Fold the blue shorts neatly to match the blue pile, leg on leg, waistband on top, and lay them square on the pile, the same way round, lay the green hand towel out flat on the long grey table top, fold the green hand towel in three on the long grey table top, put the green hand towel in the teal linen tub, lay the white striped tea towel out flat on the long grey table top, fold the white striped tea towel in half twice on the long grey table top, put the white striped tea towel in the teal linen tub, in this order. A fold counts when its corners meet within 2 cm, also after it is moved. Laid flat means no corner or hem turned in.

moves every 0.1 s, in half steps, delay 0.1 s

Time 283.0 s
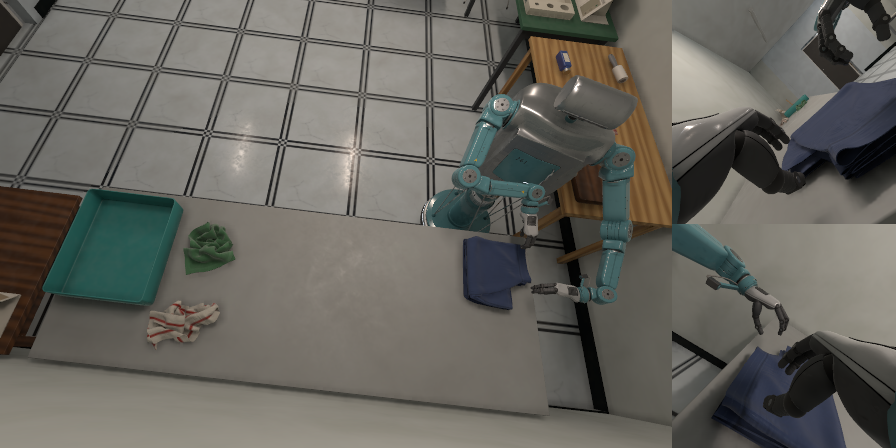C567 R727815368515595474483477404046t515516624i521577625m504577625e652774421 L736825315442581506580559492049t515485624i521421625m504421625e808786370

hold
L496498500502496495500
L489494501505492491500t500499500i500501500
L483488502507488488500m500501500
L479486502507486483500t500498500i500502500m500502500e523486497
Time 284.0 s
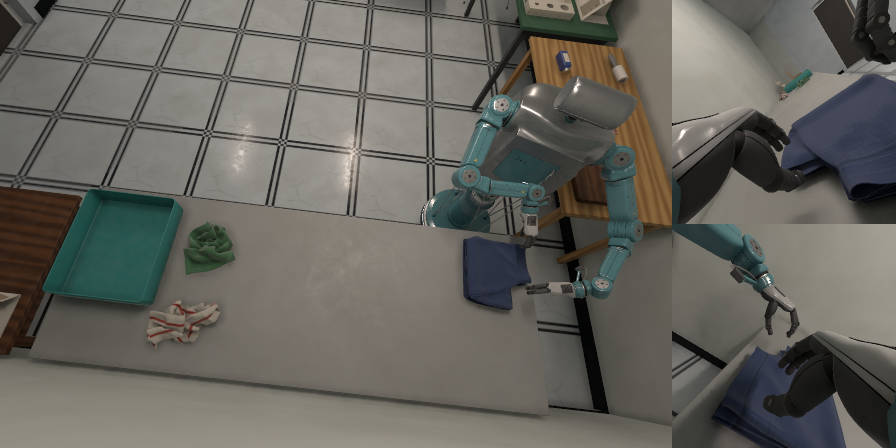C567 R727814368515595474483477404046t515516624i521577625m504577625e652775421 L728821315459591506591540513043t515482624i521424625m504424625e813781368

L457494503509480478500t500501500i500501500m501500500
L453494505506480477500t500496500i500503500m500502500
L452496506506480477500t499500500i500501500m500501500
L449498505506478477500t500496500i500503500m500502500
L449500505506478477500t499500500i500501500m500501500
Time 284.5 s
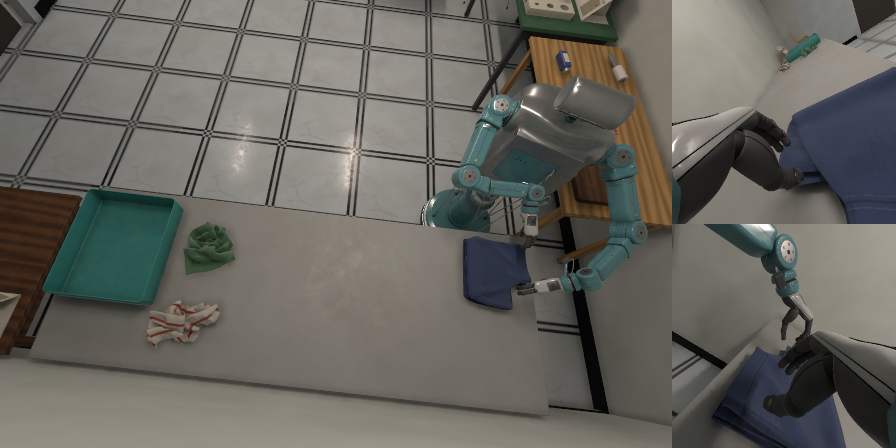C567 R727815368515595474483477404046t515516624i521577625m504577625e652775421 L718820316476597507593521529038t515480624i521427625m504426625e806774363

L445502507506478477500t500501500i500499500
L442504509506480477500t500501500i500499500
L438504510504480476500
L438506510504480476500t500499500i500501500e414478493
L436510511504480476500m500501500e406476500
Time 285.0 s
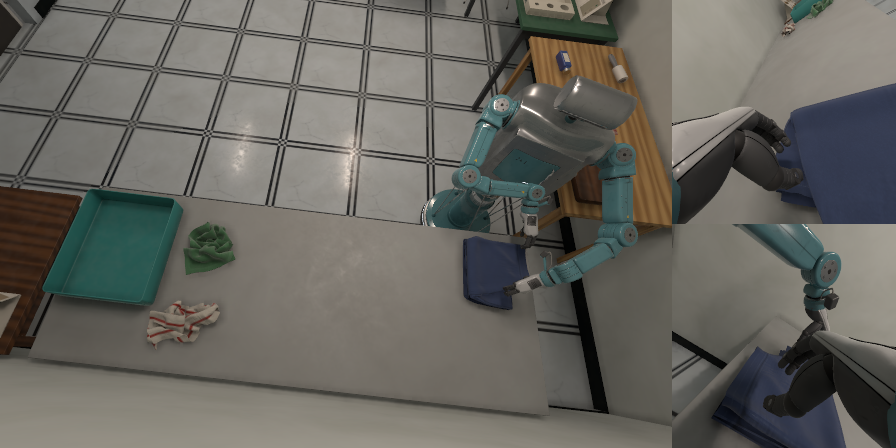C567 R727815368515595474483477404046t515516624i521577625m504577625e652775421 L703821319498600510587497549037t515479624i521427625m504427625e789770359

L436514511502480477500
L441518511501484479500
L453522508500488487500
L470526503499494494500
L487528502
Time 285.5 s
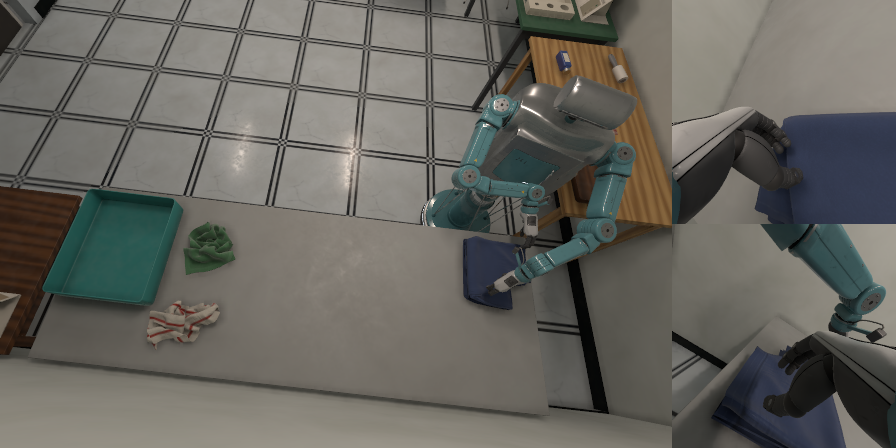C567 R727815368515595474483477404046t515516624i521577625m504577625e652774421 L688824321515598513576480562036t515479624i521428625m504428625e764766362

L498520501
L500506500500500500500
hold
hold
L500500500
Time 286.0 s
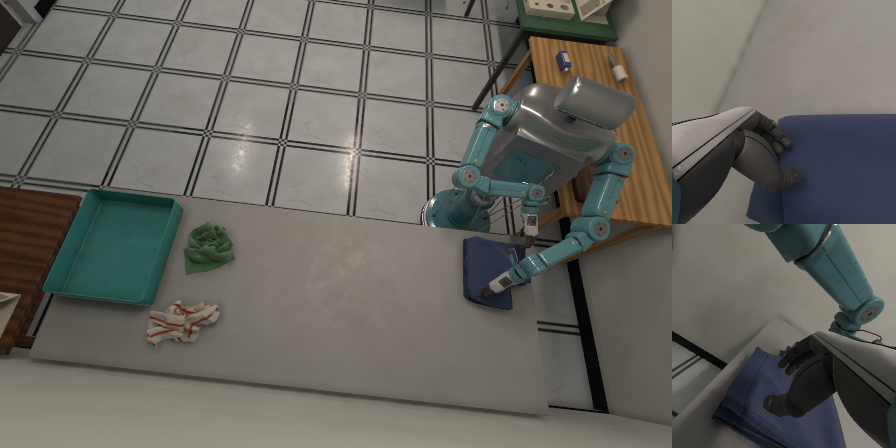C567 R727814368515595474483477404046t515516624i521577625m504577625e652774421 L687828322516598513575479562036t515479624i521428625m504428625e761767363

L500504500
L500508500
L498510501
L500508500
L501508502
L501510502
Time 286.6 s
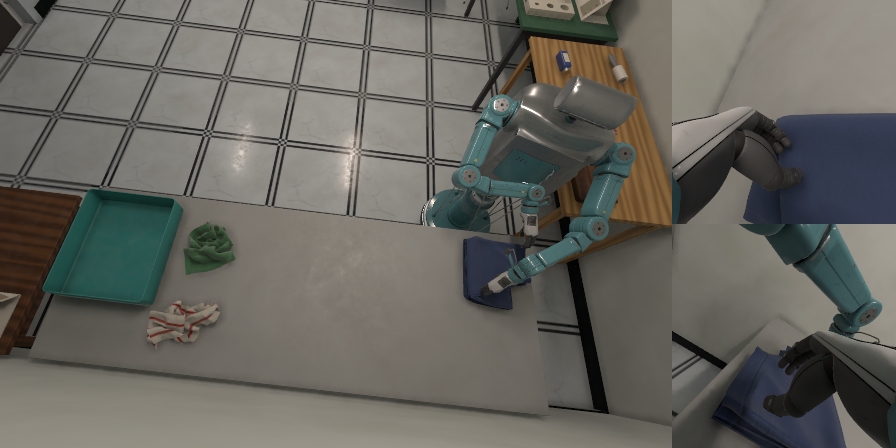C567 R727815368515595474483477404046t515516624i521577625m504577625e652774421 L686830322516598513576480562036t515479624i521428625m504428625e761768364

L500510500
L500508500
L500508500
L500508500
L500508500
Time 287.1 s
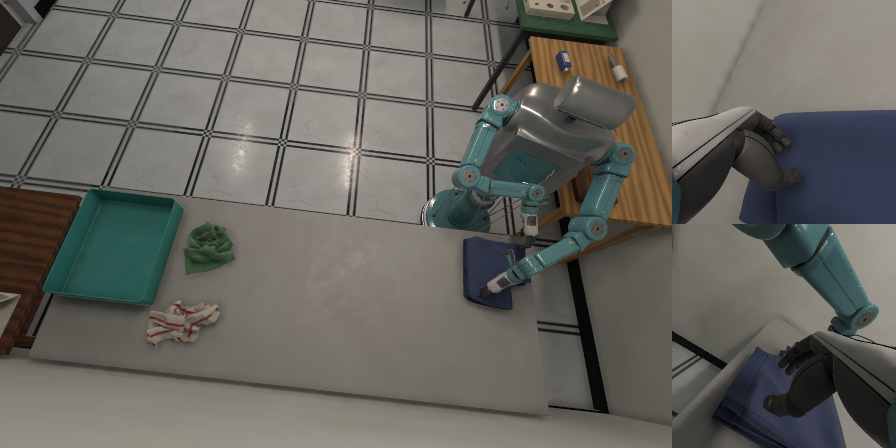C567 R727814368515595474483477404046t515516624i521577625m504577625e652774421 L687832322516598513576479562036t515479624i521428625m504428625e760769364

L500508500
L500510500
L500510500
L500510500
L501512502
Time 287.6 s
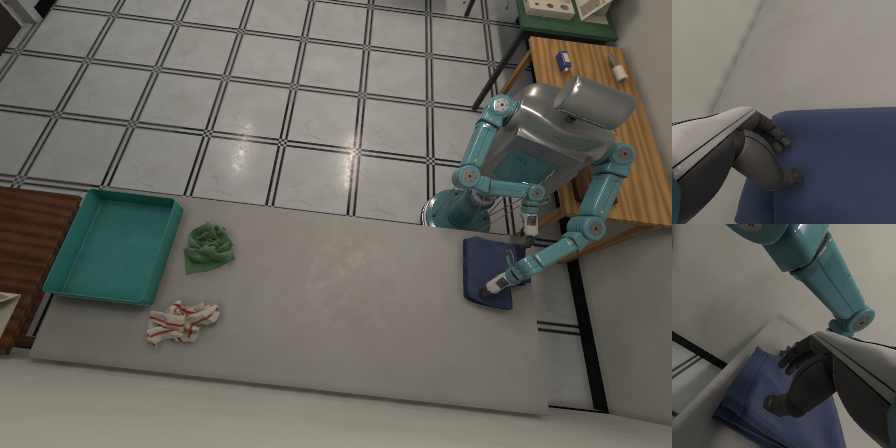C567 R727814368515595474483477404046t515516624i521577625m504577625e652774421 L687834322516598513576480562035t515479624i521428625m504428625e760770365

L501500502i500499500
hold
Li500498500
L500502500
hold
